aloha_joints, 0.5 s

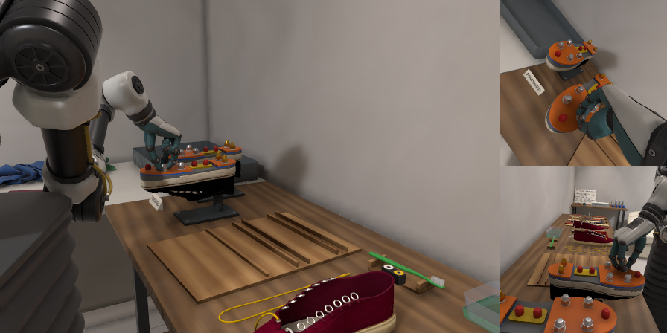R joints 37 -11 89 -36 -96 38, 569 -231 170, 0 1 -100, 69 -72 -1, 9, tips 10 34 123, 23 54 124, 6 62 126, -10 41 57, -22 41 52. Torso joints 340. Base. Camera -496 -360 418, 97 -9 -24, -10 -100 -1
[0.648, -0.190, 1.556, -0.631, -1.674, 0.658, 0.09, 0.010, 0.034, 0.123, 0.023, 0.054, 0.124, 0.006, 0.062, 0.126, -0.010, 0.041, 0.057, -0.022, 0.041, 0.052, 0.340, 0.000, 0.000, 0.000]

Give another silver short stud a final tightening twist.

[0.829, -0.216, 1.166, -0.862, -1.945, 1.421, 0.00, 0.020, 0.058, 0.115, 0.021, 0.048, 0.121, 0.005, 0.042, 0.116, -0.011, 0.043, 0.056, -0.022, 0.042, 0.051, 0.340, 0.000, 0.000, 0.000]
